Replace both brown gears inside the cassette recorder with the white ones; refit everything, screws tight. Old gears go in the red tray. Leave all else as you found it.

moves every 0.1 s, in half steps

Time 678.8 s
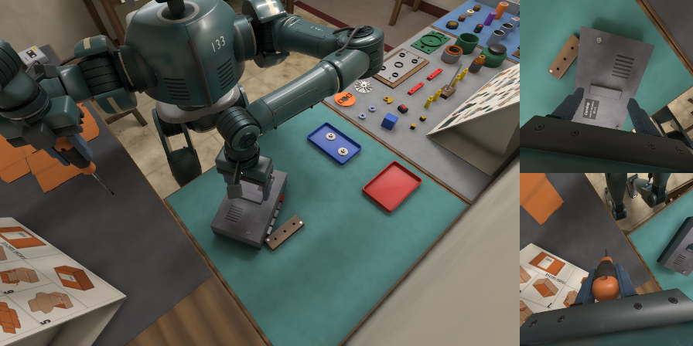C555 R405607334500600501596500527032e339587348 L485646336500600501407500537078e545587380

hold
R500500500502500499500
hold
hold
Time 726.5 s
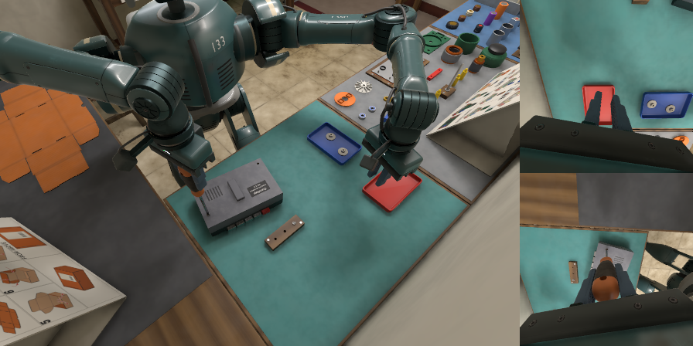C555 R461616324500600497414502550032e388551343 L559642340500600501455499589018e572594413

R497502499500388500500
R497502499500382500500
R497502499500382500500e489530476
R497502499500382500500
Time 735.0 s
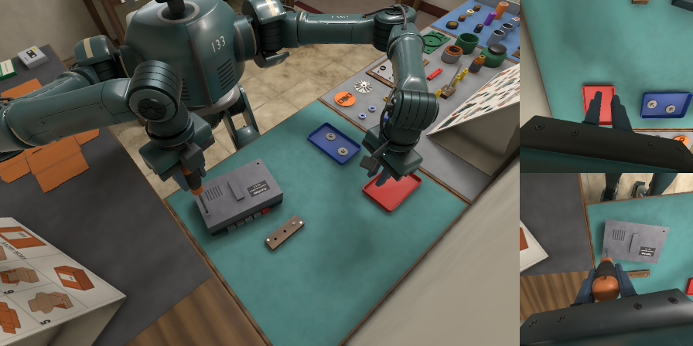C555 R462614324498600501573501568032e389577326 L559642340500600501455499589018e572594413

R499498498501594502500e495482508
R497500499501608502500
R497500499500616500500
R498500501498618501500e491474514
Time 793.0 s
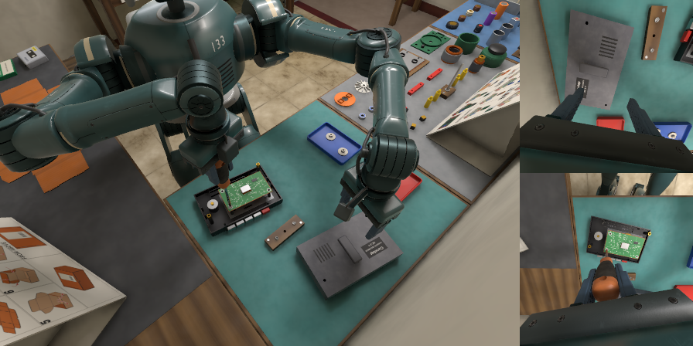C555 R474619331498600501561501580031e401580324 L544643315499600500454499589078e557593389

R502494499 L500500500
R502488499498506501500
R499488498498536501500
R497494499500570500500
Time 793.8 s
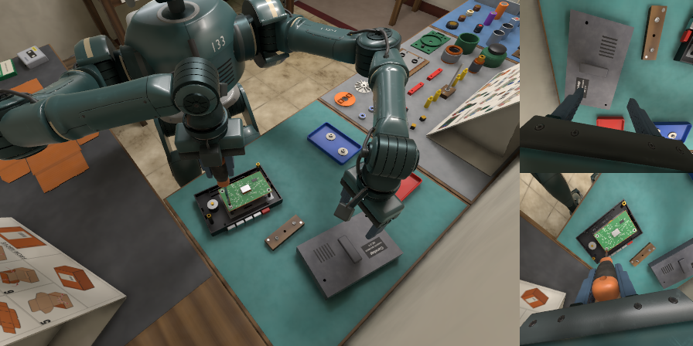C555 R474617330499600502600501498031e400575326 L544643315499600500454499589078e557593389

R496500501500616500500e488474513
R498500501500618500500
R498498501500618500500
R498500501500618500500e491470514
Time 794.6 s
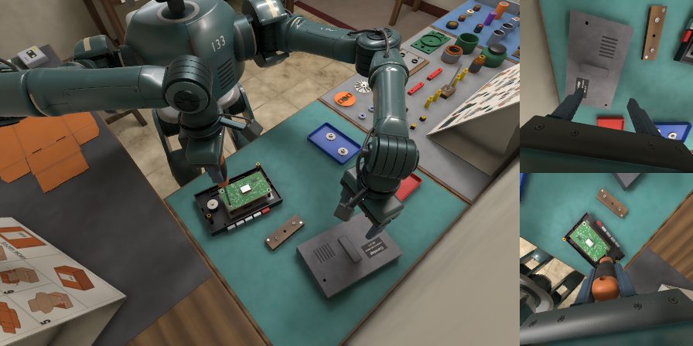C555 R473617331503600500487500401031e396564332 L544643315499600500454499589078e557593389

R501500502500616500500
R501498502500616500500
R501500502500616500500e506464528
R501500502500618500500
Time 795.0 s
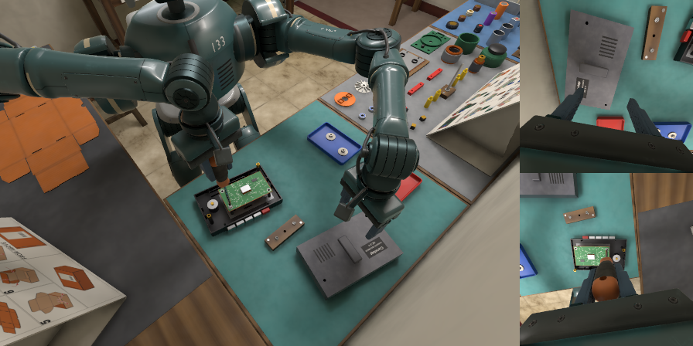C555 R473617331502600498418501443031e396557338 L544643315499600500454499589078e557593389

R503498501498616501500
R503498501501616502500
R502498499500616500500e519466538
R502500499500614500500
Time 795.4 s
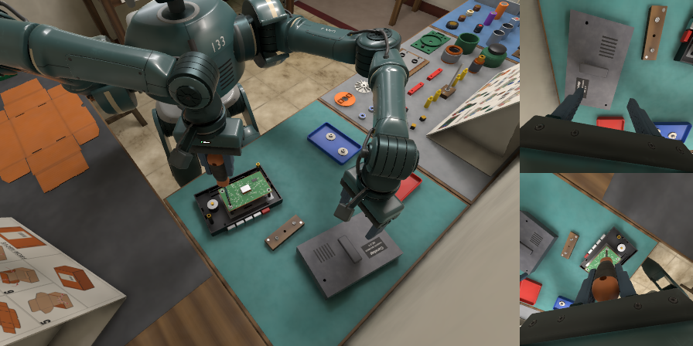C555 R474617331501600496403501523031e399550344 L544643315499600501454499589078e557593389

R502500499498604501500
R502500499500590500500
R502498499500554500500e507492508
hold
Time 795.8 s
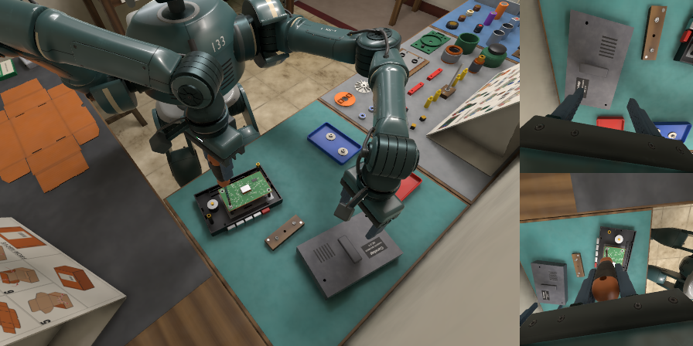C555 R474617331499600496427502569031e403546350 L544642315499600500454499589078e557593389

hold
R498500501500500500500
hold
R500500500
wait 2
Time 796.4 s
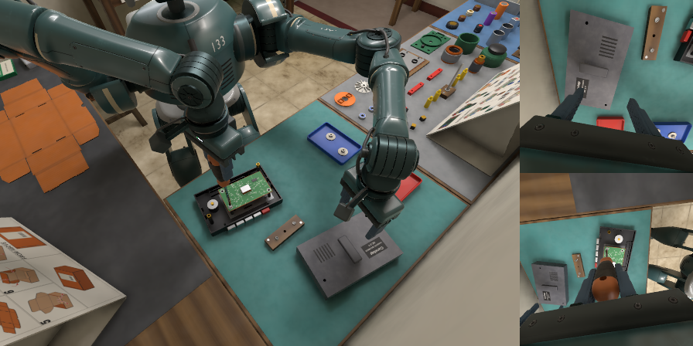C555 R474617331499600496427502569031e402546349 L544643315499600500454499589078e557593389

R499502503501500502500
R499508503
R500516500501494502500
R499512498500466500500
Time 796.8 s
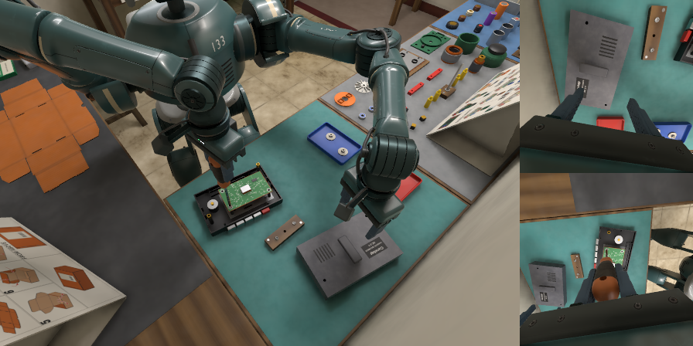C555 R474618331498600496425501566032e403546349 L544643316499600500454499589078e557593389

R498506501502432499500
R496504501502404499500
R496504501502388499500
R497504499502384499500
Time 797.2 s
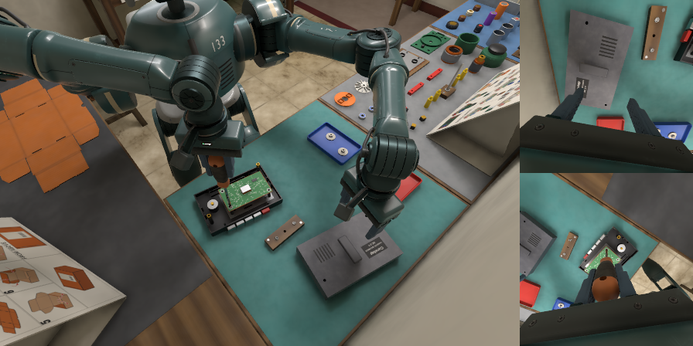C555 R474618331500600496400500504031e400551343 L544643316499600500454499589078e557593389

R497504499501382502500e486532469
R497504499501382502500
R497504497500382500500
R497504497502382499500
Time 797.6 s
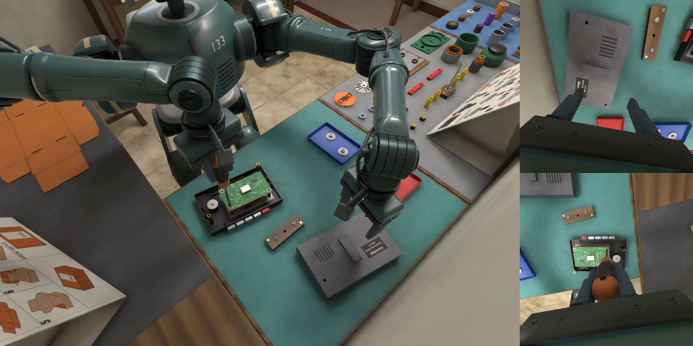C555 R473619331502600497431499428031e397558336 L544643316499600500454499589078e557593389

R499504496500380500500e495532476
R499504496500382500500
R499504496500380500500
R500504496500382500500
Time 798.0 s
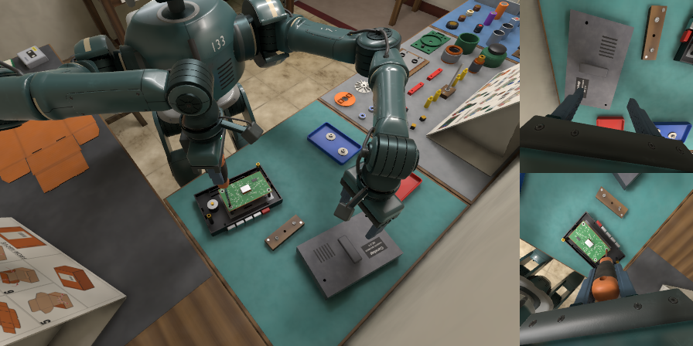C555 R473619331502600500507500400031e396565331 L544643316499600500454499589078e557593389

R500504496500380500500e504528483
R501504497500382500500
R501504497500382500500
R503504497500380500500
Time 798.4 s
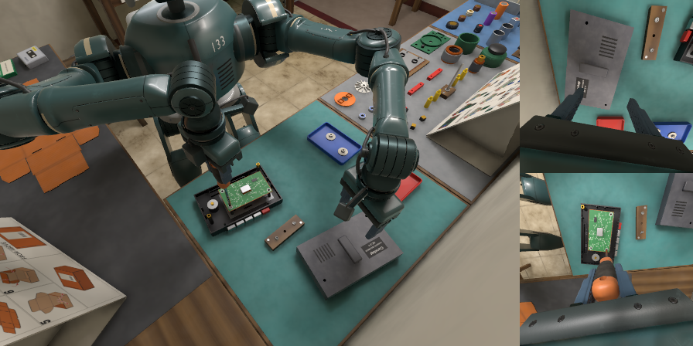C555 R474619330501600501579500439031e397571328 L544643316499600500454499589078e557593389

R503504497500382500500e508526488
R504504499499382498500
R502504499499382498500
R502504499499380498500e509522490
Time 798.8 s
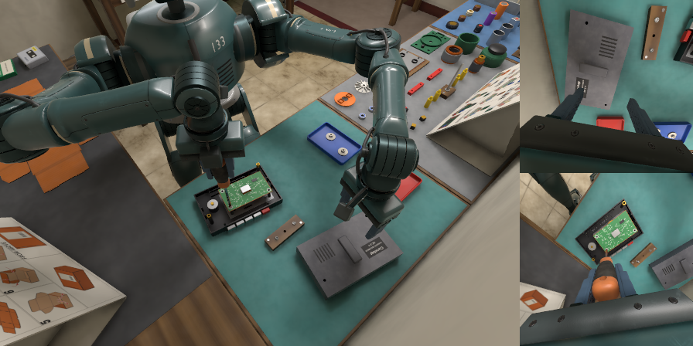C555 R474619331499600502598501517031e400576326 L544643316499600500454499589078e557593389

R504504500499384498500
R503504501499394498500
R503504501500410500500
R502504499502444499500
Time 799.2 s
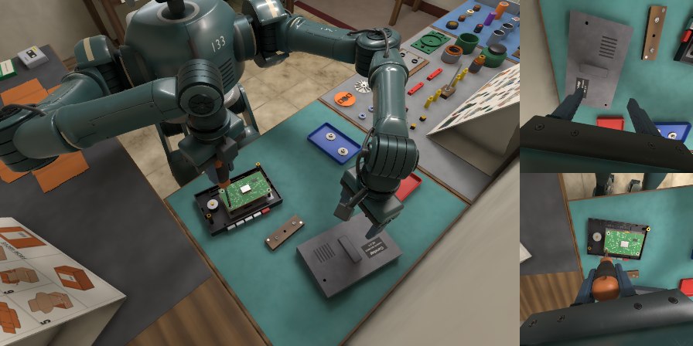C555 R474619331497600500564501576031e402580324 L544643315499600500454499589078e557593389

hold
hold
hold
R500496500
R500488500500504500500e497480508
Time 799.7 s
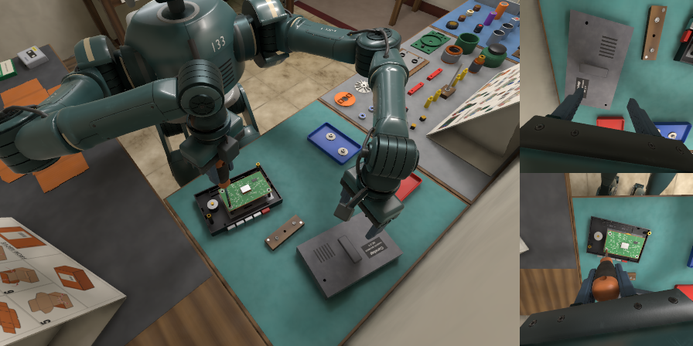C555 R474618331497600501561501579031e402581324 L544643315499600500454499589078e557593389

R500486500498534501500e493460515
R500492500498568501500e491464514
R499498498500596500500e492472512
R497500499500608500500
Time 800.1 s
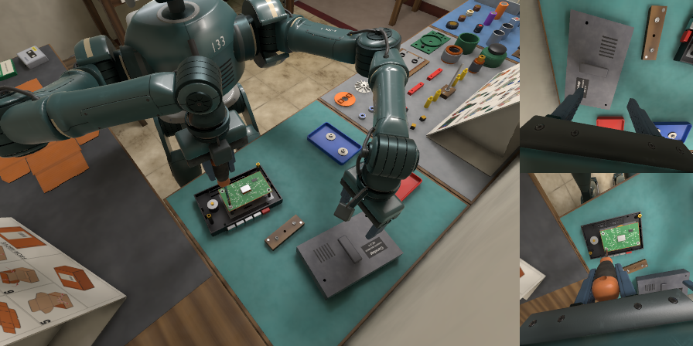C555 R474617330498600501592501538031e401574327 L544643315499600500454499589078e557593389

R497500499500614500500
R498500501499616498500e487476511
R497500499500618500500
R496498501500618500500
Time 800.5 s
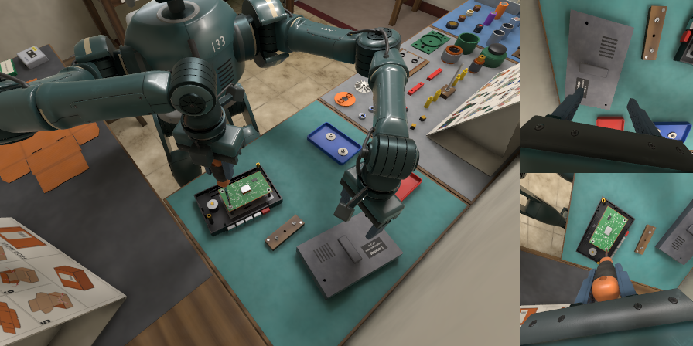C555 R474617330500600502591501457031e398569329 L544643315499600500454499589078e557593389

R499500503500618500500
R498500501498618501500
R498500501501618502500
R499498503500616500500
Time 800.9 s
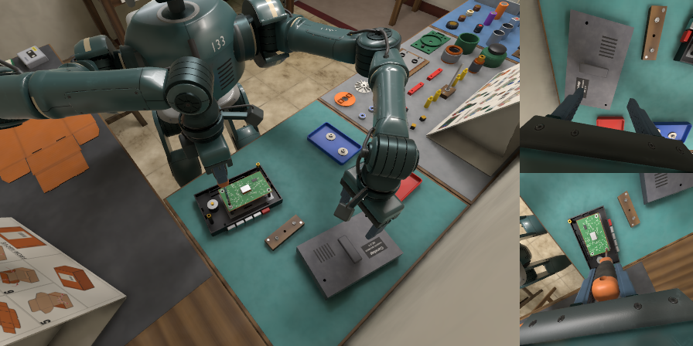C555 R473617330502600501528500404031e396565332 L544643315499600500454499589078e557593389

R501498502500616500500
R501500502498616501500e502464527
R501500502498616501500
R501500504500616500500
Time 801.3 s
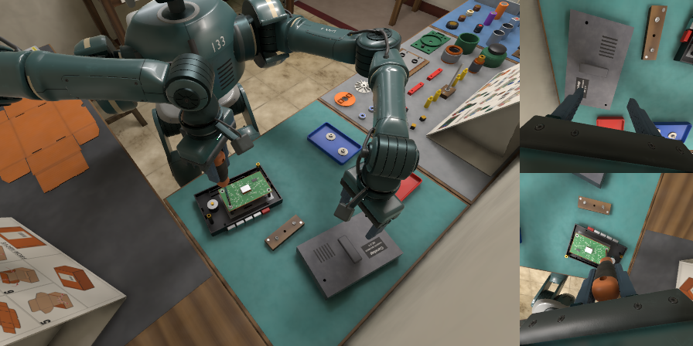C555 R473617331502600498448499415031e397558337 L544643316499600500454499589078e557593389

R501500502500618500500e508464531
R501500502500616500500
R501498502500618500500
R503500501500616500500
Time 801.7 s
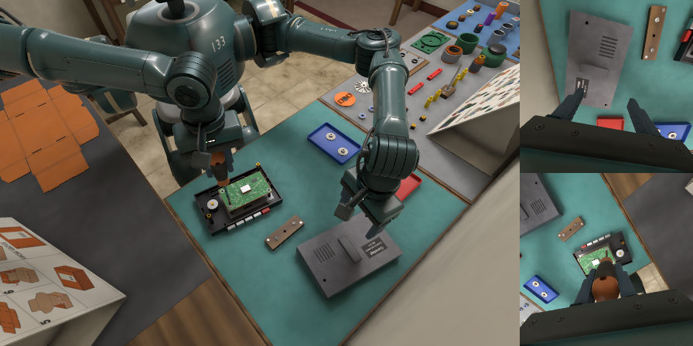C555 R473617331502600497402501482031e398551343 L544643315499600500454499589078e557593389

R502500499500616500500e522466541
R502498499501616502500
R502498499498606501500e517484521
R502498499498588501500e507498502
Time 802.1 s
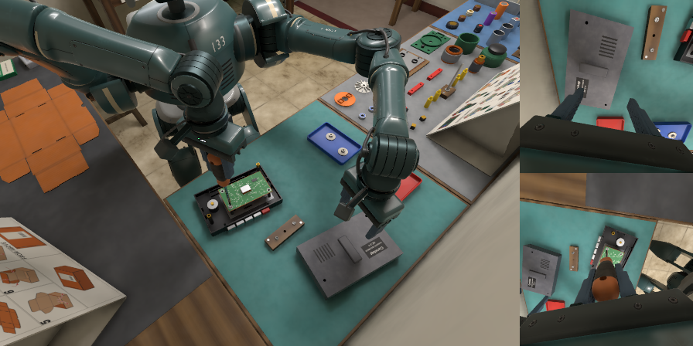C555 R474617331499600496417502556031e402545350 L544643316499600500454499589078e557593389

R500500500500554500500
hold
hold
R500500500500500500500
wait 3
R500500500
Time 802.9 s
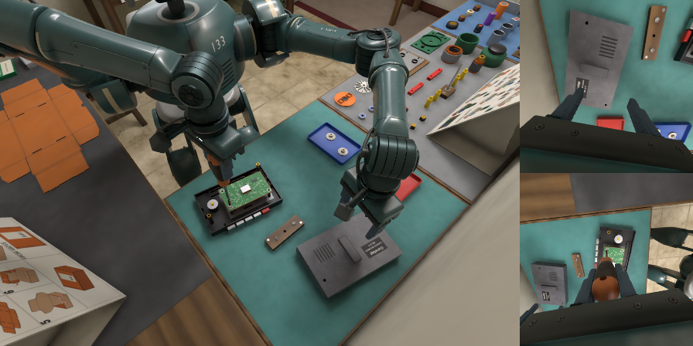C555 R474617331499600496427502569031e403545350 L544643315499600500454499589078e557593389

R500508500
R500514500501494502500
R500512500501466502500
R498504501502432499500
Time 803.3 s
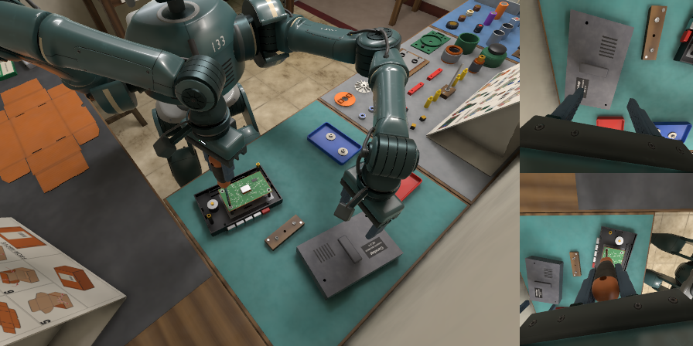C555 R474618331498600496418501557031e403547348 L544643316499600500454499589078e557593389

R496504501502406499500
R496504500502390499500
R497504499500384500500
R497504499500380500500
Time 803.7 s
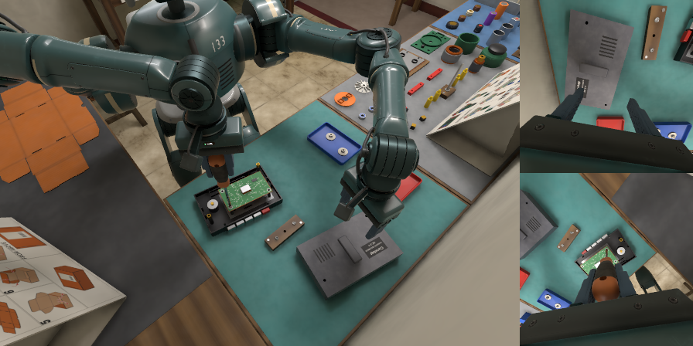C555 R474618331501600496401500483031e399553341 L544643316499600500454499589078e557593389

R497504499500380500500e489532470
R497504497501380502500
R497504497500382500500
R499504496500382500500
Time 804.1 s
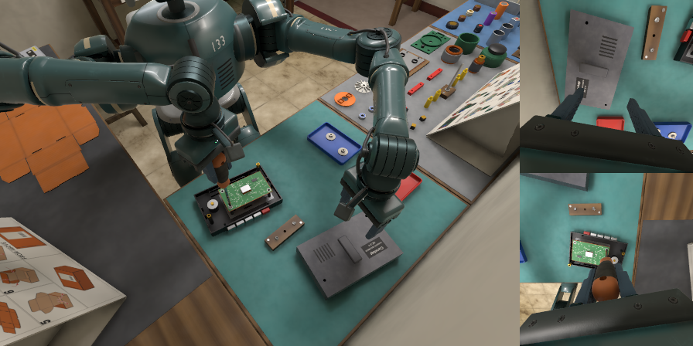C555 R473618331502600498447499415031e397560335 L544643316499600500454499589078e557593389

R499504496500382500500e498532477
R500504496500382500500
R500504496500382500500
R500504496500382500500
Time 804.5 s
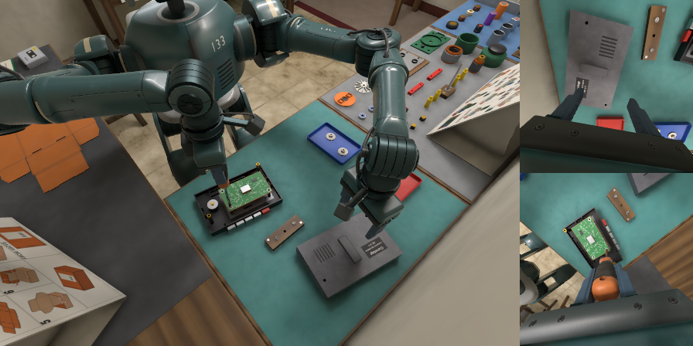C555 R473618331502600500528500404031e396566331 L544643316499600500454499589078e557593389

R500504496500382500500e503526486
R501504497499382498500
R503504497499382498500
R503504497499382498500
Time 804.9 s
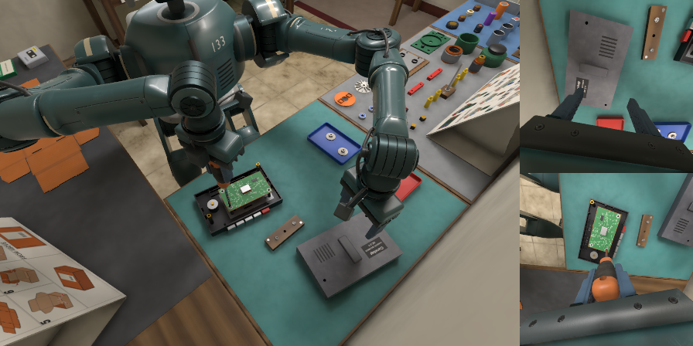C555 R474618330500600502590500456031e398572328 L544643316499600500454499589078e557593389

R504504499499380498500e508524488
R504504499499382498500
R504504500499382498500
R504504500499386498500
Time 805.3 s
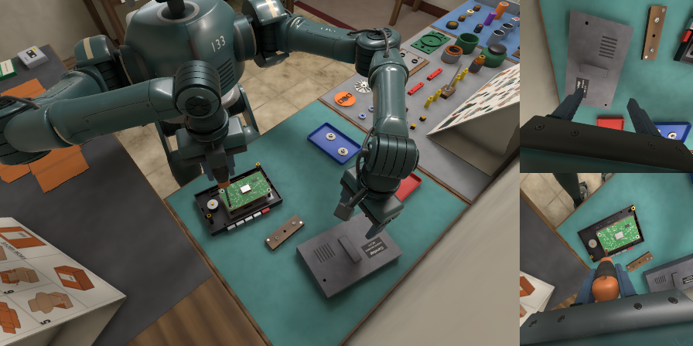C555 R474618331498600501593501537031e400577325 L544643315499600500454499589078e557593389

R503504501499394498500e506518493
R503504501501410497500
R502504499501444497500
R502504499499478498500
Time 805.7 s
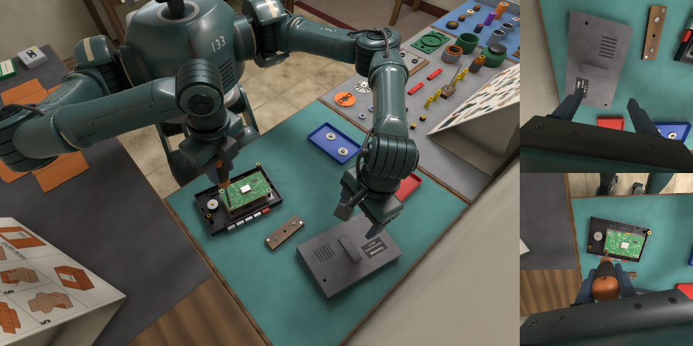C555 R474618331498600501562501579031e402580324 L544643316499600500454499589078e557593389

hold
hold
R502496499500500500500
R502488499500506500500
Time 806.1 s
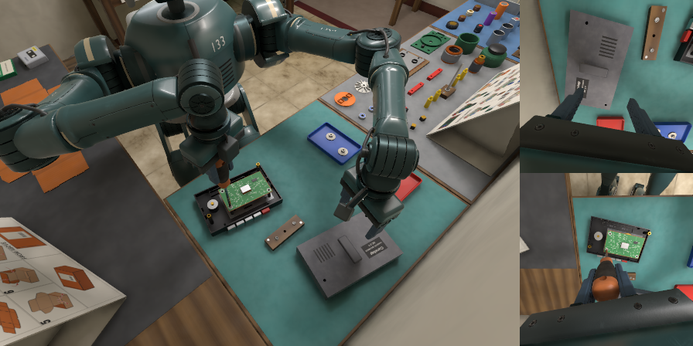C555 R474618331497600501561501579031e402580324 L544643315499600500454499589078e557593389

R499488498500534500500
R497492499498568501500
R497498499498594501500e490478508
R499500498500608500500
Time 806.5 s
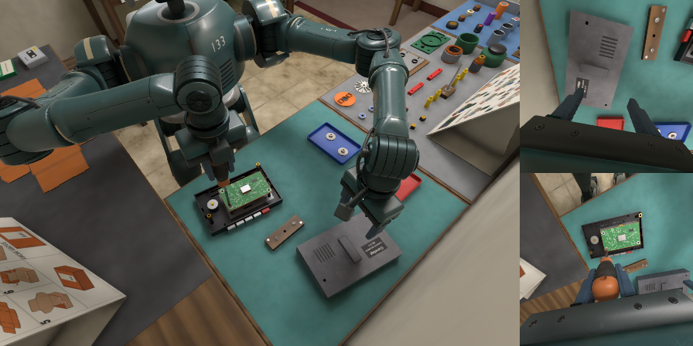C555 R474617330498600501592502538031e401577325 L544643315499600500454499589078e557593389

R498500501499614498500
R497500499500616500500e487476511
R498498501500618500500
R498498501500618500500
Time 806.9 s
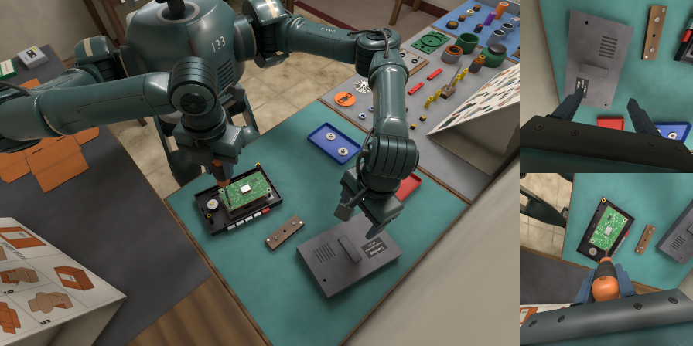C555 R474617330500600502591501458031e399572328 L544643316499600500454499589078e557593389

R498500501500618500500
R498500501500618500500e491472514
R499498503500616500500
R499498503500616500500
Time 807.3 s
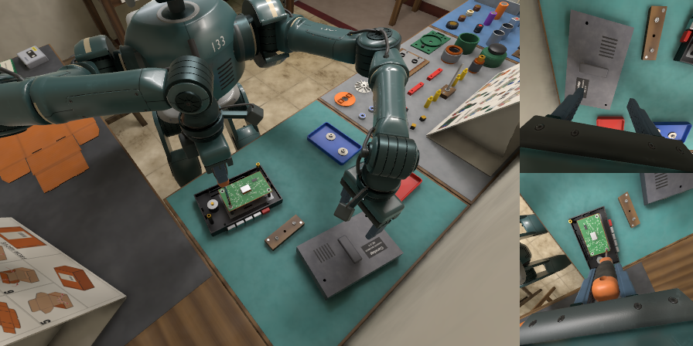C555 R473617331502600501529500404031e397567330 L544643315499600500454499589078e557593389

R499500503498618501500e495468521
R501500502498618501500
R501500504500618500500
R501500502500616500500e504466526
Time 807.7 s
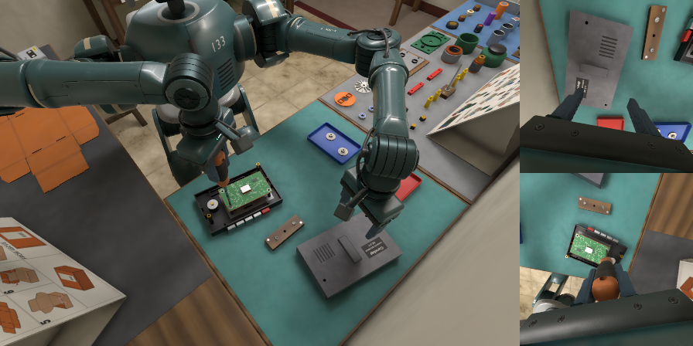C555 R473617331502600499447500415031e396561334 L544643315499600500454499589078e557593389

R501500502500616500500
R501498502498616501500
R503500501500616500500
R503500501500616500500e515464535
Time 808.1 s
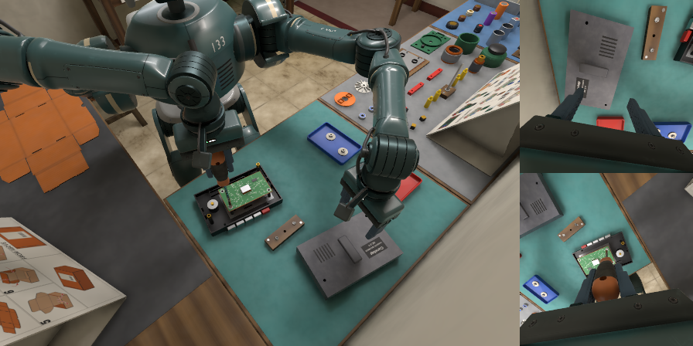C555 R474617331501600497402501481031e398554340 L544643315499600500454499589078e557593389

R502498499500618500500
R502498499498616501500
R502500499500604500500
R502500499500586500500
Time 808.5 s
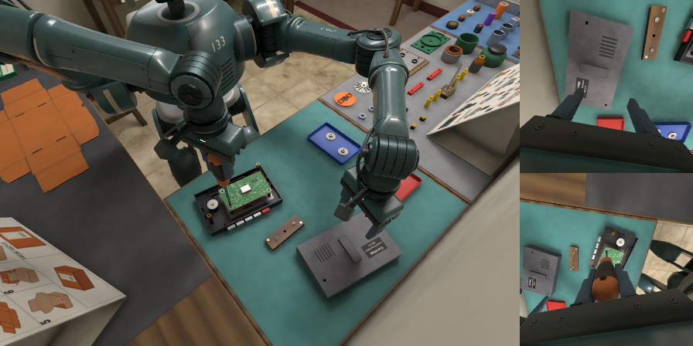C555 R474617331500600496417502556031e401547348 L544643315499600500454499589078e557593389

R502498499500552500500
R500498500500522500500
R500500500500504500500
hold
R500500500
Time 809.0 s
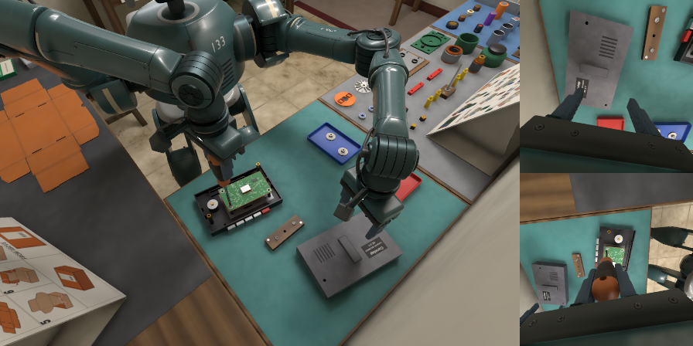C555 R474616331499600496427502569031e403546350 L544643315499600500454499589078e557593389

hold
R498502501501500502500
R498508501
R500514500500494500500
R500512500500464500500
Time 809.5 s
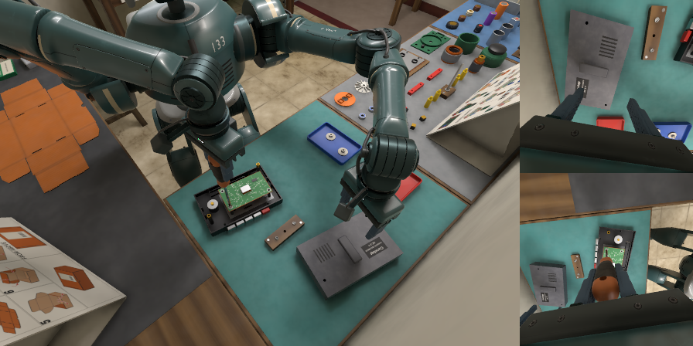C555 R474618331498600496427501568031e403546349 L544643315499600500454499589078e557593389

R498506501500432500500e490514480
R498504501502406499500
R496504501502390499500
R496504500503384501500
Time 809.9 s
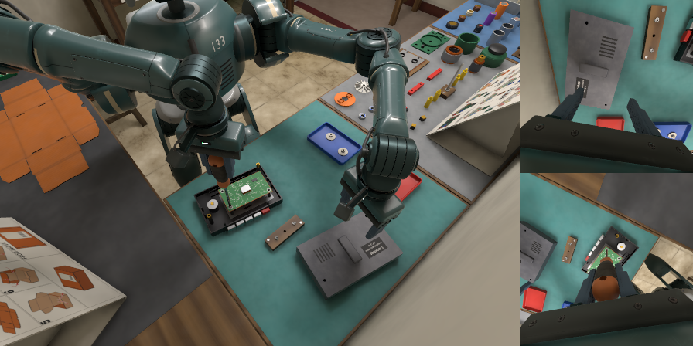C555 R474618331500600496401500513031e400550344 L544643315499600500454499589078e557593389

R497504499501382502500
R497504499501382502500e489532470
R497504497500380500500
R497504497500382500500
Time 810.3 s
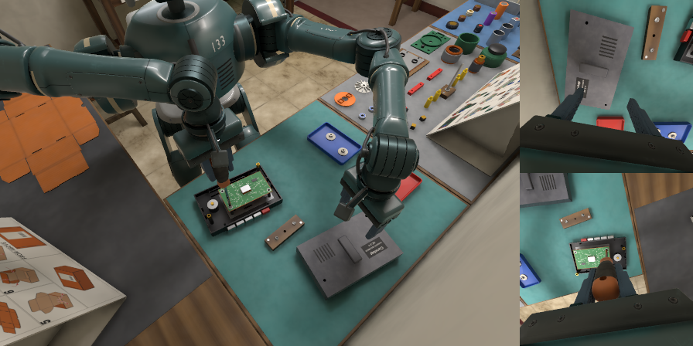C555 R473618331502600497424499435031e397557337 L544643316499600500454499589078e557593389

R499504496501382502500
R499504496501382502500e498532477
R499504496500384500500
R499504496500382500500
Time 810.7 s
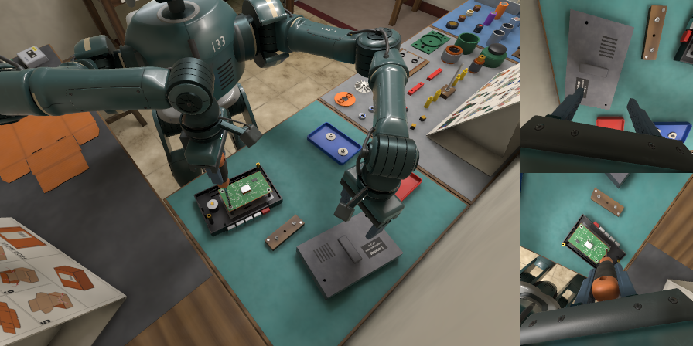C555 R473618331502600499496499400031e396564332 L544643316499600500454499589078e557593389

R500504496500380500500e504530481
R502504495500380500500
R503504497500380500500
R504504499500382500500
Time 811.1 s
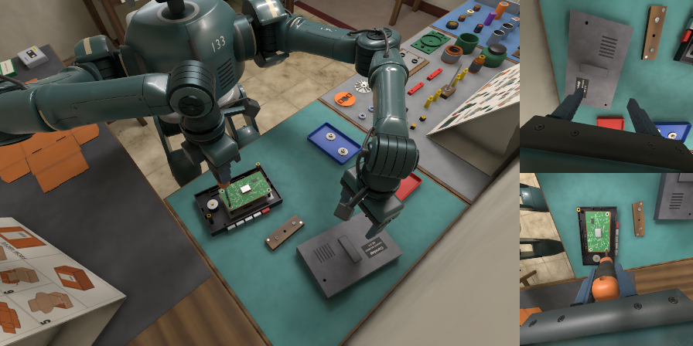C555 R474618330501600501573500431031e397571328 L544643316499600500454499589078e557593389

R502504499499384498500e508524488
R502504499499382498500
R502504499500382500500
R504504500500380500500e512522491
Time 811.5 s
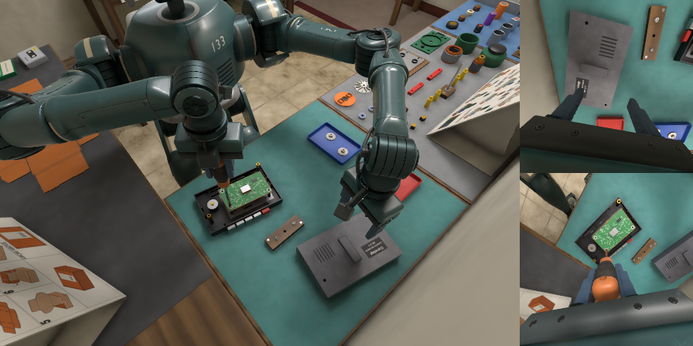C555 R474618331499600501600501507031e399576326 L544643316499600500454499589078e557593389

R504504500500384500500
R503504501500394500500
R503504501502410499500
R500504500502446499500
